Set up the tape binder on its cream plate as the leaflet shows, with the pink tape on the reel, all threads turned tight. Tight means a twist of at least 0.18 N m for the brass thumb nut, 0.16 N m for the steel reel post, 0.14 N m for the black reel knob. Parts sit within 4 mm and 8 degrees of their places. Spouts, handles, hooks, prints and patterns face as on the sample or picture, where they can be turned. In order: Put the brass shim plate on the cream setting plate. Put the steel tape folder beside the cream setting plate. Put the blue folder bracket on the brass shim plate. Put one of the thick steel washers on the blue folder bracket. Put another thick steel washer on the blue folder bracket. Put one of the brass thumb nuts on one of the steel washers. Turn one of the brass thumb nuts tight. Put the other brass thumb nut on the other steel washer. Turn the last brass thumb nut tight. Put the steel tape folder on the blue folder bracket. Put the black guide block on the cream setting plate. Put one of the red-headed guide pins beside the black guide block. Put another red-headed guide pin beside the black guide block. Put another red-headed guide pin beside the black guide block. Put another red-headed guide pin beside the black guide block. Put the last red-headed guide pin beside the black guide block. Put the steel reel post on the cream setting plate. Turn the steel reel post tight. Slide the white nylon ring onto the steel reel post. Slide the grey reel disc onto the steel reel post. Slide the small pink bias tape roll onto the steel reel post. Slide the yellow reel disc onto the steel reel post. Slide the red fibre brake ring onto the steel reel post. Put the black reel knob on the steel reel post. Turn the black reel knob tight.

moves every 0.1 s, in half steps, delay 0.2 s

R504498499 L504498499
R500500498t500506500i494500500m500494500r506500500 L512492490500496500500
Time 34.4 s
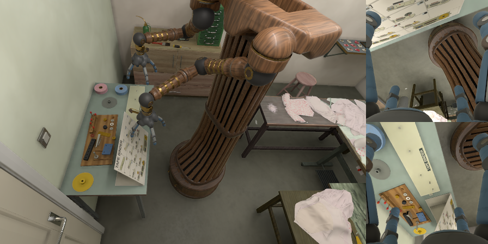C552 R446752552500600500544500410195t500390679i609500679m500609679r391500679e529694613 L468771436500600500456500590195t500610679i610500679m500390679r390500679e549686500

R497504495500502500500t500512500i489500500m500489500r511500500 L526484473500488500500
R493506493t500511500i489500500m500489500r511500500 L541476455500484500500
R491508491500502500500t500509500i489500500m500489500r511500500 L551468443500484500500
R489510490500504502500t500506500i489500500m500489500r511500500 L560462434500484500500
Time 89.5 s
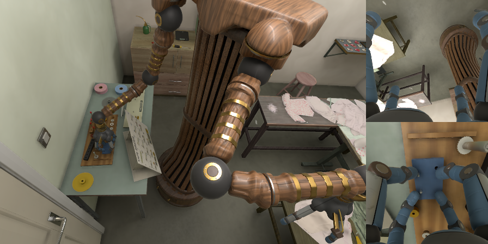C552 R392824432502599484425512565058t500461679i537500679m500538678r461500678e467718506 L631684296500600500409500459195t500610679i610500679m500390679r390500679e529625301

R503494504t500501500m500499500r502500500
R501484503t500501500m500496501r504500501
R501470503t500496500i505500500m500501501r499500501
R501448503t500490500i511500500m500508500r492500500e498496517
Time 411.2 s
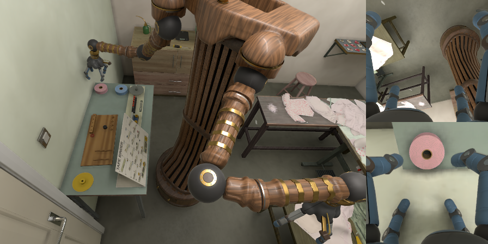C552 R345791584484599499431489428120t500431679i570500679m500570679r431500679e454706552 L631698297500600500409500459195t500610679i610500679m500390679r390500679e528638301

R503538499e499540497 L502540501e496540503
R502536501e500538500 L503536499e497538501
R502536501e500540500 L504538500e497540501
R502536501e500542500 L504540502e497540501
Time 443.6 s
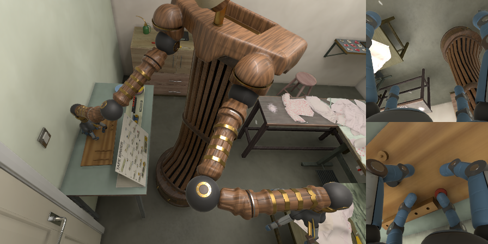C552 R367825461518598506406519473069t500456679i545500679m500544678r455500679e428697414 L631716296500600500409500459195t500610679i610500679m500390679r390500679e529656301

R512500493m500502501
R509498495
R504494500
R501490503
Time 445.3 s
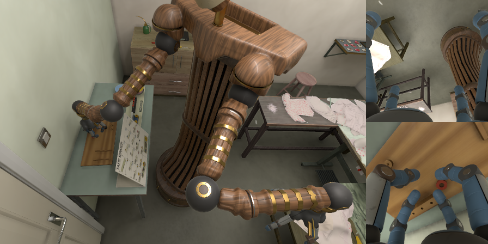C552 R369816459513599502402514486040t500470679i532500679m500530679r468500679e431690407 L631716296500600500409500459195t500610679i610500679m500390679r390500679e529656301

R483480498499516506500t500502499i498500499m500498499r503500499
R479484497499518506500t500506498i494500497m500492497r506500497
R479486497499518506500t500501499i497500499m500497499r503500499
R479490497501518507500t500504498i492500497m500493497r508500497e494486499
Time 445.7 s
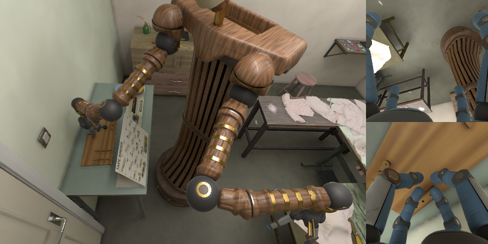C552 R366811458509600501400509499025t500478679i523500679m500522679r478500679e431686405 L631716296500600500409500459195t500610679i610500679m500390679r390500679e529656301

R481492498500518509500t500506497i489500495m500491495r511500495e495486497
R487498498500516509500t500499500i501500500m500501500r500501500
R493502501501516507500t500497502i506500503m500506503r494500503
Rt500495503
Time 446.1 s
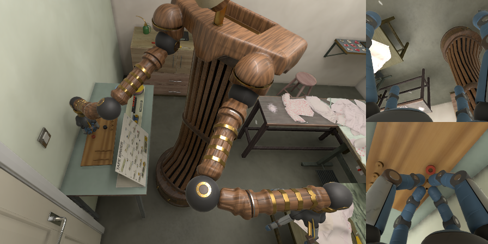C552 R361809456503600500401503513013t500483676i515500676m500515676r485500676e430682404 L631716296500600500409500459195t500610679i610500679m500390679r390500679e529656301

hold
R501500503500500500500
hold
R501502503
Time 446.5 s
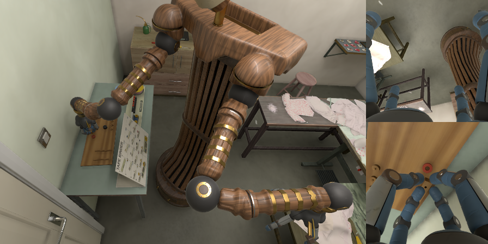C552 R360809456500600500402500521022t500479679i521500679m500520678r480500679e430682404 L631716296500600500409500459195t500610679i610500679m500390679r390500679e529656301

R498518504
R498538504
R500554504e493532523
R499560502e492534525
R499554502
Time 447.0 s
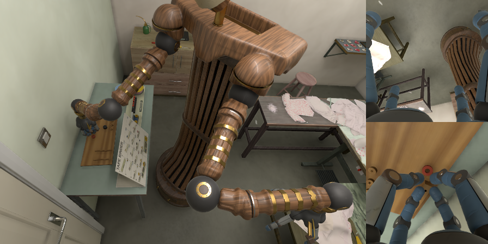C552 R360815456500600501402500520022t500479679i521500679m500520678r480500679e430685405 L631716296500600500409500459195t500610679i610500679m500390679r390500679e529656301

R501540503
R501524503
R501514503
R501506503
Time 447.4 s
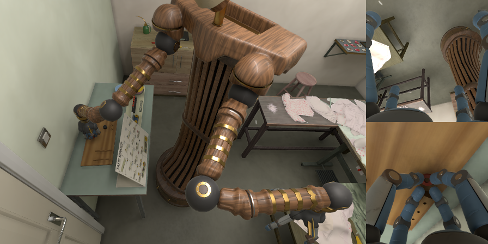C552 R360826456500600501402500520022t500479679i521500679m500520678r480500679e429692410 L631716296500600500409500459195t500610679i610500679m500390679r390500679e529656301

hold
hold
Rt500505500i495500500m500496500r505500500
hold
Rt500505500i495500500m500495500r505500500
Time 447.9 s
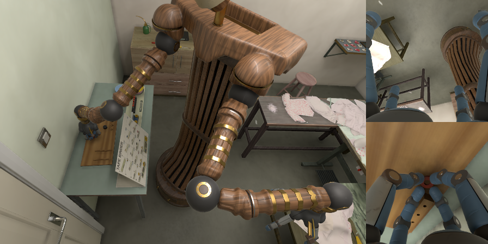C552 R360827456500600500402500520022t500479679i521500679m500520678r480500679e429694411 L631716296500600500409500459195t500610679i610500679m500390679r390500679e529656301

R501500503t500505500i499500500m500495500
Rt500505500m500495500r500500499
Rt500505500i501500500m500495500r499500500
Rt500505500m500495500
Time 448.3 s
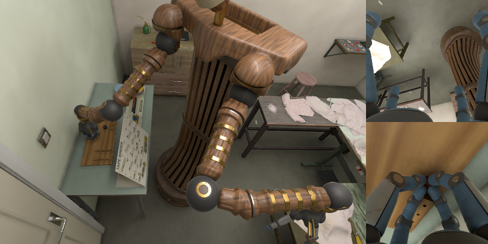C552 R360827456500600500402500520012t500485679i516500679m500516679r484500679e429693411 L631716296500600500409500459195t500610679i610500679m500390679r390500679e529656301

Rt500503498i496500498m500496498r504500499
Rt500506495i490500495m500491494r510500495
Rt500510493i485500492m500485490r515500492
hold
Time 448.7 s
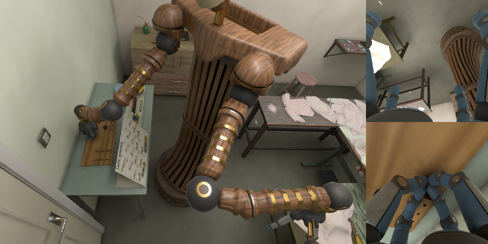C552 R360826456500600500402500520006t500488680i517500679m500514680r484500679e429693411 L631716296500600500409500459195t500610679i610500679m500390679r390500679e529656301

Ri486500492r514500492
hold
hold
R501484503500498500500
R502464505500496500500e500478487
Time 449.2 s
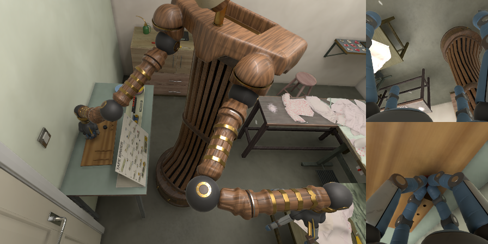C552 R360827456500600500402500520007t500487679i515500678m501513679r486500678e429693411 L631716296500600500409500459195t500610679i610500679m500390679r390500679e529656301

R507444517500492500500e497468483
R518436536498486499500
R529440559498484499500
R539450579500484500500e497492496
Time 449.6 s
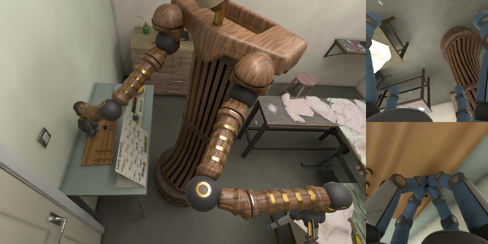C552 R361818458499600500401499515007t500487679i515500678m501513679r486500678e430689408 L631716296500600500409500459195t500610679i610500679m500390679r390500679e529656301

R545462591501484498500e492502507
R547474596501484498500e490514515
R546482598501484498500e490522522
R547486596500484500500e487528527
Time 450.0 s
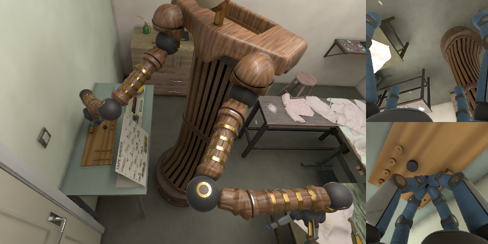C552 R370807475500600500400500503007t500487679i515500678m501513679r486500678e430686406 L631716296500600500409500459195t500610679i610500679m500390679r390500679e529656301

R549490597500484500500e487532531
R550492598501484498500e487538536
R549492597501484498500e484538541
R549492597500484500500e485540544
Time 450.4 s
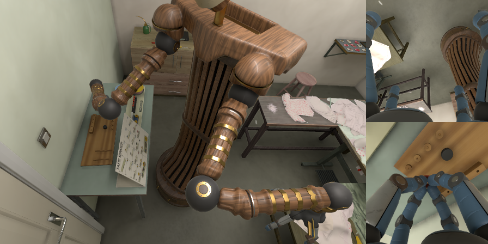C552 R380804496499600500400499490007t500487679i515500678m501513679r486500678e427692412 L631716296500600500409500459195t500610679i610500679m500390679r390500679e529656301

R549492597500484500500e487542549
R549492597500484500500e487542554
R549490597500484500500e487542558
R549492597500484500500e488544561
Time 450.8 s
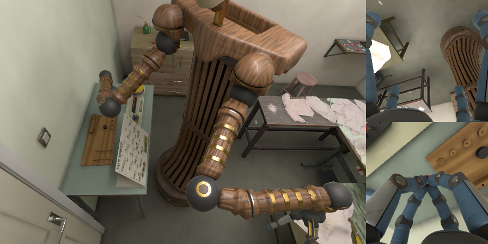C552 R391802517500600500403500477007t500487679i515500678m501513679r486500678e424701422 L631716296500600500409500459195t500610679i610500679m500390679r390500679e529656301

R549492597500484500500e491544565
R549492597500484500500e493544570
R549492597500484500500e496542573
R549492595500484500500e497540574
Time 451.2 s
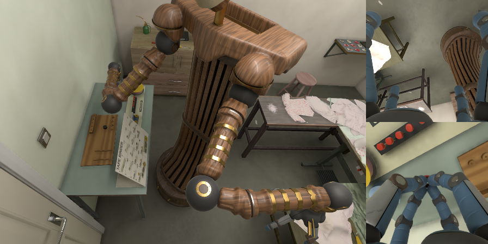C552 R402800539500600500406500465007t500487679i515500678m501513679r486500678e421711437 L631716296500600500409500459195t500610679i610500679m500390679r390500679e529656301

R548490594502484501500e501538576
R549490595502484501500e504538580
R551494596502484501500e507536586
R549498595500484500500e510532585
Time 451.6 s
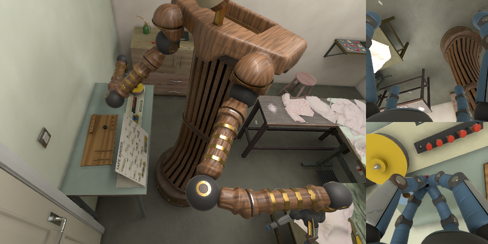C552 R413798559500600500411500454007t500487679i515500678m501513679r486500678e420721455 L631716296500600500409500459195t500610679i610500679m500390679r390500679e529656301

R541504580500484500500e513526573
R533510565502484501500e517524557
R522516542502484501500
R514520522502486501500
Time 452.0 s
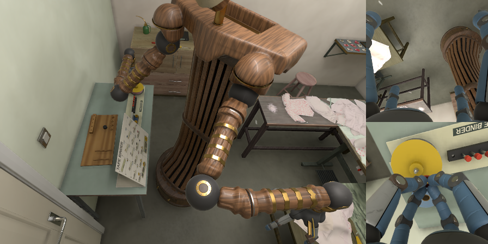C552 R422799578501600499418500443007t500487679i515500678m501513679r486500678e422728474 L631716297500600500409500459195t500610679i610500679m500390679r390500679e529656301

R506512510502492501500
hold
hold
hold
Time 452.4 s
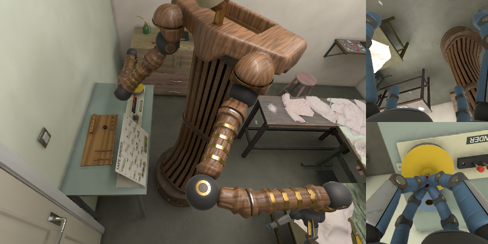C552 R425802583500600500423500436007t500487679i515500678m501513679r486500678e425731480 L631716296500600500409500459195t500610679i610500679m500390679r390500679e528656301

hold
R500504500
R498508499
R500508500
R502508501
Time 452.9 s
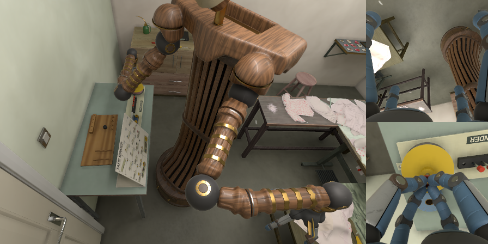C552 R425802583500600500423500436007t500487679i515500678m501513679r486500678e425732480 L631716296500600500409500459195t500610679i610500679m500390679r390500679e528656301

R502510501
R501510503
R501510503
R502510501
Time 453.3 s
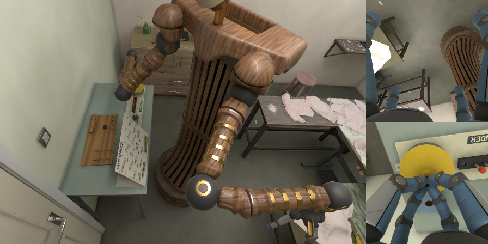C552 R424804583500600500423500436007t500487679i515500678m501513679r486500678e426732479 L631716296500600500409500459195t500610679i610500679m500390679r390500679e528656301

R502510501
R502510501
R502508501e496498498
R502508501e496496498
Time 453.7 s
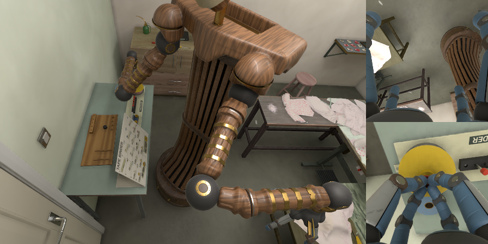C552 R424807583500600500423500436007t500487679i515500678m501513679r486500678e427733479 L631716296500600500409500459195t500610679i610500679m500390679r390500679e528656301

R502506501
hold
hold
hold
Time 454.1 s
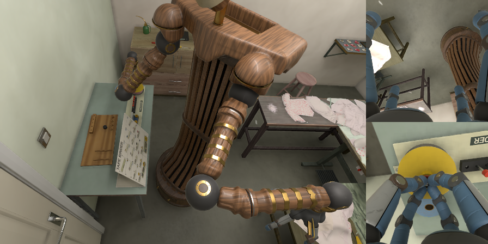C552 R424808583500600500423500436007t500487679i515500678m501513679r486500678e427732480 L631716296500600500409500459195t500610679i610500679m500390679r390500679e528656301

R501498503t500506495i490500494m499490493r509500494
Rt500499498i498500498m499499497r501500498
R502498501t500494500i503500501m499505500r496500501
R502496501t500494501i504500501m499506501r495500501
R502492501i505500501m500507501r495500501
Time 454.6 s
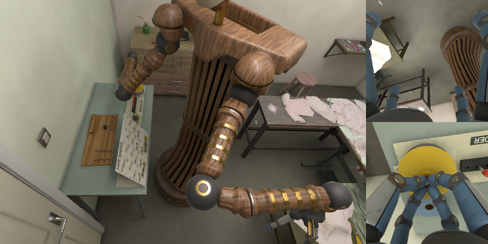C552 R424808583500600500423500436007t500487678i515500678m501513678r485500678e427732480 L631716296500600500409500459195t500610679i610500679m500390679r390500679e528656301

R500476500i502500501m500503501
R497458492499498502500t500498500i503500500m500503500r497500500
R485454466t500493500i507500500m500507500r493500500e487486463
R471458437500496500500t500489500i511500500m500510500r490500500e488482434
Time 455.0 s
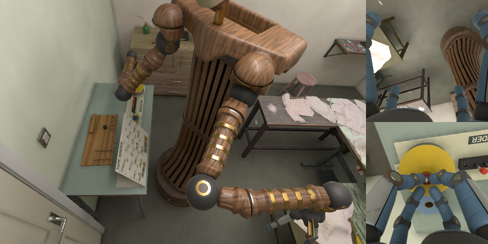C552 R424804582500600500423500436019t500481679i520500679m500520679r480500679e426732479 L631716296500600500409500459195t500610679i610500679m500390679r390500679e528656301

R461474415t500491500e497480414
R459490407498496499500e504480409
R458500404498496499500m500503500e507478408
R457504406e511476410
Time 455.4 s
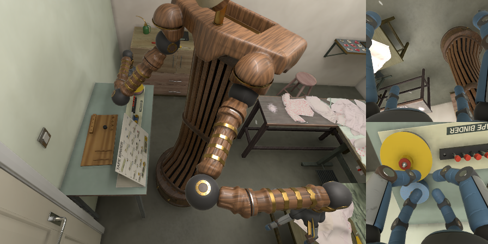C552 R417797567499600501425500434039t500470679i529500679m500528679r472500679e425729466 L631716296500600500409500459195t500610679i610500679m500390679r390500679e528656301

R457508406498498499500e513472413
R459508407498496499500e516470417
R459508407498496499500e519470420
R457508406498496499500e521468426
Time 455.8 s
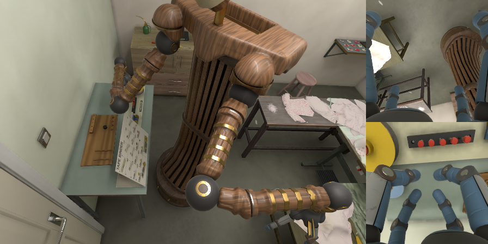C552 R408798546500600501426500433041t500470679i531500679m500530679r470500679e427723447 L631716296500600500409500459195t500610679i610500679m500390679r390500679e529656301

R457508406e523466429
R456508408500496500500e523466434
R456508408e523468438
R457508406497496501500e523468442
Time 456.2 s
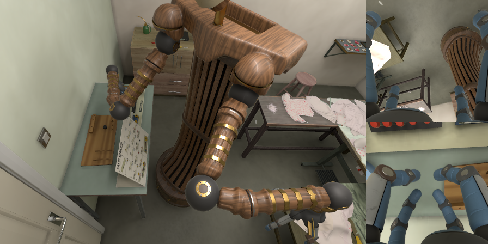C552 R399799527500600501428500431041t500470679i531500679m500530679r470500679e432717430 L631716296500600500409500459195t500610679i610500679m500390679r390500679e529656301

R459508407e525468448
R458508408500498500500e525468452
R456510408500496500500e524470456
R457512410e522474464
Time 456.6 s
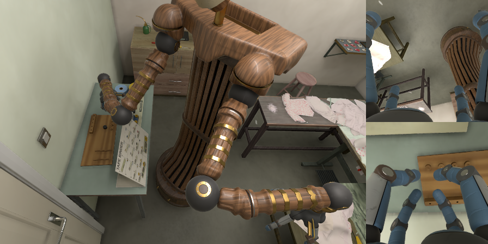C552 R388802503500600500430500429041t500470679i531500679m500530679r470500679e438710417 L631716296500600500409500459195t500610679i610500679m500390679r390500679e529656301

R463516420498496499500e518482473
R468520433e513488482
R479526456500498500500e511498492
R487526476499496502500e507504499
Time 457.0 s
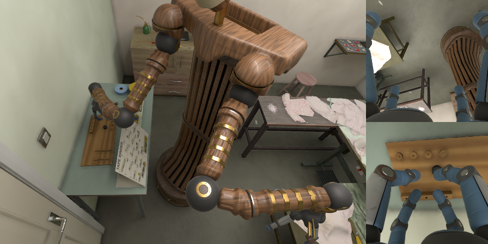C552 R379805484500600500432500427041t500470679i531500679m500530679r470500679e443704409 L631716296500600500409500459195t500610679i610500679m500390679r390500679e529656301

R495516493
hold
R501500503
hold
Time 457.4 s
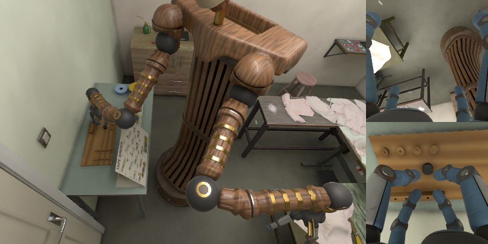C552 R377809478500600500433500426041t500470679i531500679m500530679r470500679e444704408 L631716296500600500409500459195t500610679i610500679m500390679r390500679e529656301

hold
Re480478495
Re462456491
Re457448492
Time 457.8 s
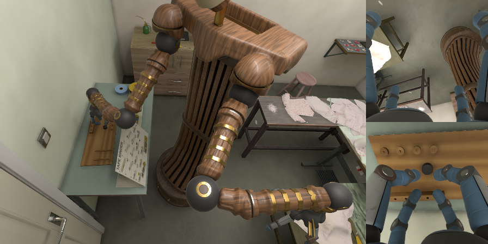C552 R377809478500600500433500426041t500470679i531500679m500530679r470500679e445704408 L631716296500600500409500459195t500610679i610500679m500390679r390500679e529656301

Re456446494
Re456446499
Re457448501
Re458448504
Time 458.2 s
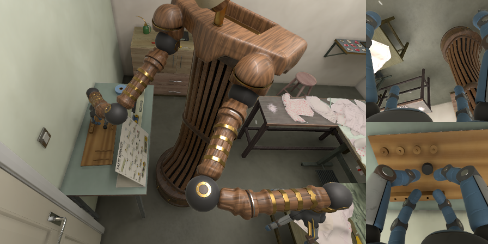C552 R377809478499600500433499426041t500470679i531500679m500530679r470500679e436694406 L631716296500600500409500459195t500610679i610500679m500390679r390500679e529656301

Re455450509
Re468460507
hold
hold
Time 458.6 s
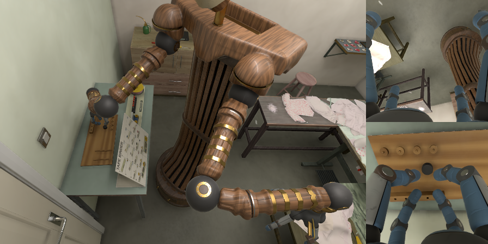C552 R377809478499600500433499426041t500470679i531500679m500530679r470500679e426682407 L631716296500600500409500459195t500610679i610500679m500390679r390500679e529656301

hold
R501518503
R499540502e495522515
R499554502
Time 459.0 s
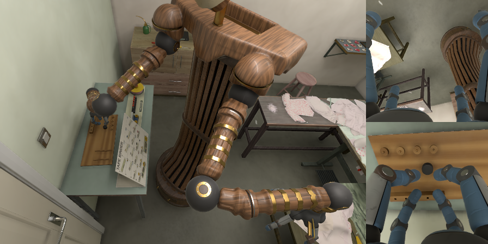C552 R377809478499600500433500426041t500470679i531500679m500530679r470500679e424680407 L631716296500600500409500459195t500610679i610500679m500390679r390500679e529656301

R499558502
R503554504
R501542503500500500500e498524517
R499526502
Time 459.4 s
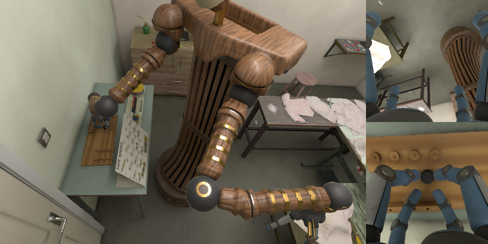C552 R377822478500600500433500426041t500470679i531500679m500530679r470500679e424687411 L631716296500600500409500459195t500610679i610500679m500390679r390500679e529656301

R499514502
R501506503
hold
hold
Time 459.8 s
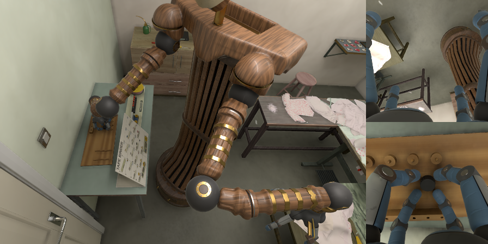C552 R377827478500600500433500426041t500470679i531500679m500530679r470500679e424691414 L631716296500600500409500459195t500610679i610500679m500390679r390500679e529656301

Rt500503500i496500500m500498500r502500500
Rt500505500i494500500m500495500r505500500
Rt500505500
Rt500505500i494500500m500495500r505500500
Rt500505500i494500500m500495500r505500500
Rt500505500i494500500m500495500r505500500
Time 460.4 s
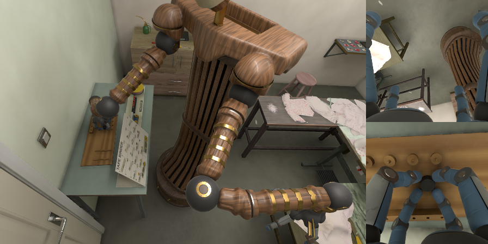C552 R377827478500600500433500426034t500474679i526500679m500527679r474500679e424691414 L631716296500600500409500459195t500610679i610500679m500390679r390500679e529656301

Rt500501500i498500499m500495500r501500500
Rt500503498i494500497m500496498r504500498
Rt500506496i489500494m500491495r510500495
Rt500510494i485500492m500487492r515500492
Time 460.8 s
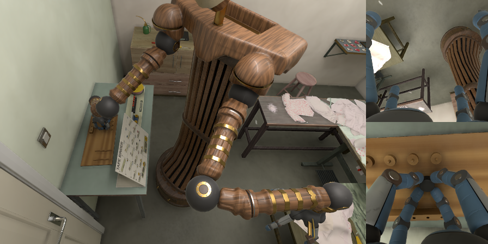C552 R377827478500600500433500426027t500477680i523500680m500524680r476500680e424691414 L631716296500600500409500459195t500610679i610500679m500390679r390500679e529656301

hold
Rt500509496
hold
Rr513500493
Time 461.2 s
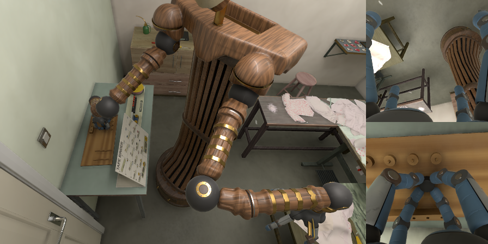C552 R377827478500600500433500426025t500479678i522500679m500523678r477500679e424691414 L631716296500600500409500459195t500610679i610500679m500390679r390500679e529656301

hold
R501498503
R501482503
R502462505500498500500
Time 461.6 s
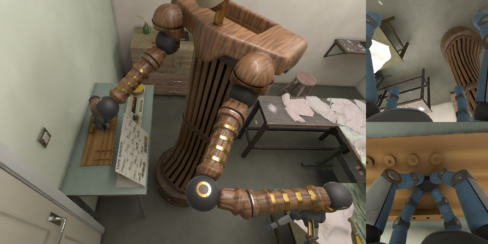C552 R377827478500600500433500426025t500478679i522500679m500523678r477500679e424691414 L631716296500600500409500459195t500610679i610500679m500390679r390500679e529656301

R507446517500496500500e495472487
R516438532498494499500e491472491
R524440556498492499500e487480500
R534450577500492500500e485498513
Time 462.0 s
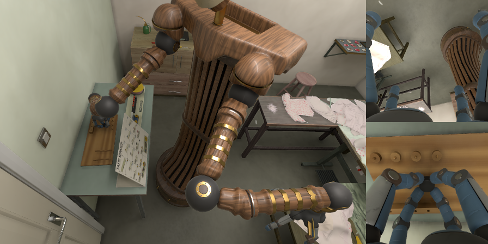C552 R377820480500600500434500425025t500478679i522500679m500523678r477500679e424687411 L631716296500600500409500459195t500610679i610500679m500390679r390500679e529656301

R539462590500494500500e482510523
R541472593501494498500e480520532
R543480594501492498500e478528541
R544484597500492500500e478532545
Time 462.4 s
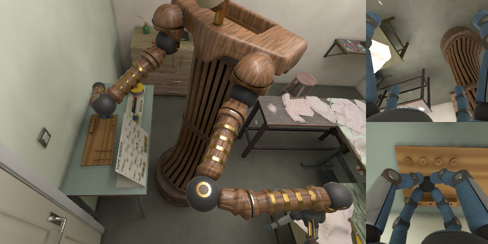C552 R384808494499600500438500421025t500478679i522500679m500523678r477500679e421686413 L631716296500600500409500459195t500610679i610500679m500390679r390500679e529656301

R544488597500492500500e477534551
R543488594500494500500e477536556
R545490595500494500500e480538559
R545490595500492500500e481538562
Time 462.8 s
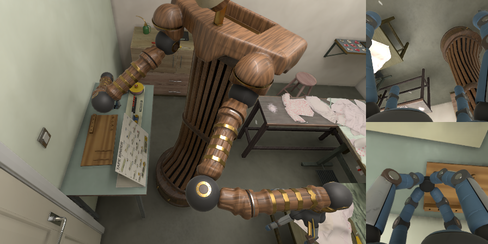C552 R394804515500600500443500418025t500478679i522500679m500523678r477500679e416693423 L631716296500600500409500459195t500610679i610500679m500390679r390500679e529656301

R542488596500492500500e483538567
R543490594500494500500e484538570
R545490595500494500500e487536574
R545490595500492500500e490536575
